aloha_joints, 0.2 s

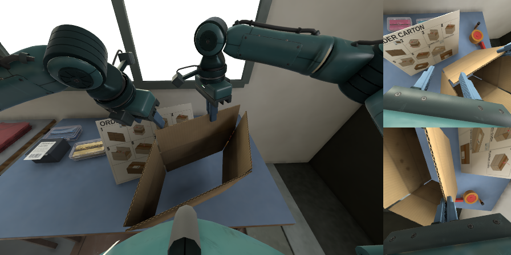R joints 105 23 -88 93 100 -102 -41, 454 -77 365, 3 -11 -99, 93 37 -1, 3. L joints 95 43 -71 128 80 -92 63, 414 102 384, 46 -18 -87, -35 -94 1, 61. Torso joints 432. Base. Head -2 41. Camera 114 -3 618, 75 -3 -66, -3 -100 0
[1.650, 0.755, -1.244, 2.237, 1.391, -1.599, 1.105, 0.55, 1.832, 0.400, -1.544, 1.625, 1.752, -1.774, -0.716, 0.02, 0.432, 0.000, 0.000, 0.000, -0.035, 0.716]

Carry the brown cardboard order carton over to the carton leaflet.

[1.753, 0.693, -1.254, 2.224, 1.444, -1.760, 1.173, 0.55, 1.830, 0.404, -1.539, 1.622, 1.760, -1.773, -0.722, 0.00, 0.432, 0.000, 0.000, 0.000, -0.035, 0.716]
